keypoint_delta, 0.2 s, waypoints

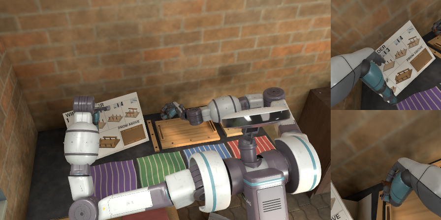R -36 1173 1394, -87 48 7, 9 1 100, 4, tips 24 40 133, 27 73 134, 9 55 80. L -364 1014 1122, 0 100 0, 22 0 -97, 119, tips 21 14 152, 30 -130 154, 6 -130 154. Base. Camera 1261, -1 63 77, 100 1 0

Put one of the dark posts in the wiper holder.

R500509499501500505500500496t500503499i500497499m500500500 L500500500
